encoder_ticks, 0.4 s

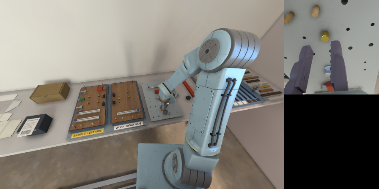R joints 8 26 21 134 -30 27 13, 413 55 56, 0 0 -100, -21 98 0, 27. Torso joints 487. Base. Head 2 49. Camera 17 187 655, 65 2 -76, 3 -100 0
2143,2343,2287,3571,1703,2361,2199,27,487,0,0,2048,2065,2610

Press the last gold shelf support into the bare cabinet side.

2136,2353,2274,3570,1696,2347,2209,27,487,0,0,2048,2064,2610
